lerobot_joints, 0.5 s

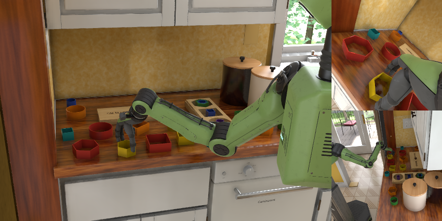R joints 29 27 88 -91 42, 585 -415 40, 0 0 -100, 64 -77 0, 78, tips 15 0 125, 24 93 126, 7 93 125, -10 40 66. Torso joints 750. Base. Camera 314 825 710, 10 -91 -39, -99 -12 2
{"j1.pos": 29.2, "j2.pos": 27.4, "j3.pos": 87.6, "j4.pos": -90.7, "j5.pos": 42.0, "grip.pos": 82, "thumb_x.pos": 14.8, "thumb_y.pos": -0.1, "thumb_z.pos": 124.6, "index_x.pos": 24.1, "index_y.pos": 93.4, "index_z.pos": 125.8, "middle_x.pos": 6.7, "middle_y.pos": 93.1, "middle_z.pos": 125.3, "ring_x.pos": -9.8, "ring_y.pos": 40.5, "ring_z.pos": 66.2, "t1.pos": 750.4, "forward.pos": 0.0, "left.pos": 0.0, "turn_left.pos": 0.0}

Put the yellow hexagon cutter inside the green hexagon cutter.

{"j1.pos": 29.2, "j2.pos": 27.4, "j3.pos": 87.5, "j4.pos": -90.6, "j5.pos": 42.0, "grip.pos": 73, "thumb_x.pos": 14.8, "thumb_y.pos": 3.9, "thumb_z.pos": 124.7, "index_x.pos": 24.1, "index_y.pos": 90.4, "index_z.pos": 125.8, "middle_x.pos": 6.7, "middle_y.pos": 87.0, "middle_z.pos": 125.3, "ring_x.pos": -9.8, "ring_y.pos": 40.5, "ring_z.pos": 66.3, "t1.pos": 750.4, "forward.pos": 0.0, "left.pos": 0.0, "turn_left.pos": 0.0}
